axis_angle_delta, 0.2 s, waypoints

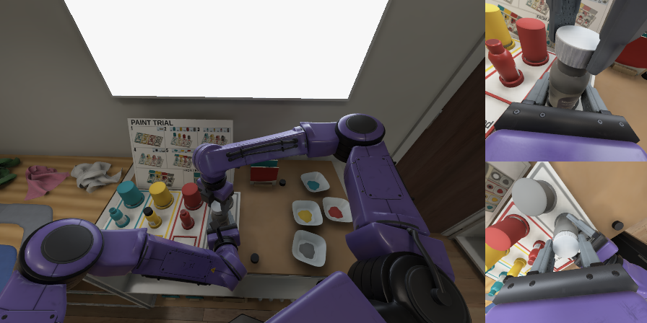R 451 -126 153, 0 0 -100, -87 -50 0, 46. L 455 -127 71, 90 -24 -37, -26 -97 0, 58. Base. Camera 122 -39 685, 63 -33 -70, -47 -88 0

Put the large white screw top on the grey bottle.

right position: 0.0 0.0 -0.6; gripper: 3.8
left position: 0.0 0.0 0.0; rotation: 0.67 -0.71 -0.21 0.1; gripper: 5.0
base: 0.0 0.0 0.0
